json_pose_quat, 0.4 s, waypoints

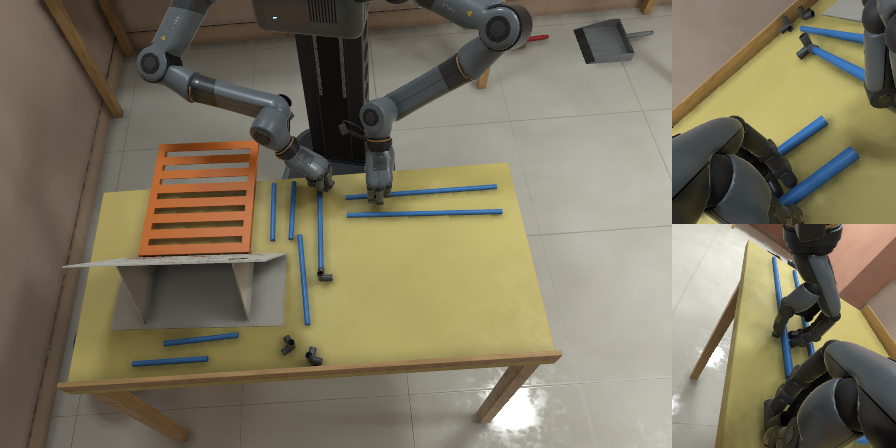R 422 75 815, 0 2 -100, 22 98 2, 12, tips 16 32 124, 25 60 125, 6 62 125, -13 40 67. L 424 225 796, 0 0 -100, -97 -24 0, 15, tips 16 -30 124, 25 -62 124, 6 -61 124, -13 -40 67. Base. Camera 1231 369 2051, -48 -15 -86, -20 98 -6
{"right": {"position": [0.422, 0.075, 0.815], "rotation": [0.000, 0.109, 0.994, 0.009], "gripper": 0.012, "thumb": [0.016, 0.032, 0.124], "index": [0.025, 0.060, 0.125], "middle": [0.006, 0.062, 0.125], "ring": [-0.013, 0.040, 0.067]}, "left": {"position": [0.424, 0.225, 0.796], "rotation": [0.001, 0.787, -0.616, 0.000], "gripper": 0.015, "thumb": [0.016, -0.030, 0.124], "index": [0.025, -0.062, 0.124], "middle": [0.006, -0.061, 0.124], "ring": [-0.013, -0.040, 0.067]}, "base": [0.000, 0.000, 0.000]}

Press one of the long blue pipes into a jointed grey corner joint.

{"right": {"gripper": 0.000, "thumb": [0.018, 0.046, 0.119], "index": [0.024, 0.053, 0.123], "middle": [0.006, 0.056, 0.122], "ring": [-0.013, 0.040, 0.064]}, "left": {"position": [0.425, 0.226, 0.795], "rotation": [0.000, 0.788, -0.616, 0.000], "gripper": 0.000, "thumb": [0.017, -0.031, 0.124], "index": [0.025, -0.055, 0.125], "middle": [0.006, -0.060, 0.124]}}
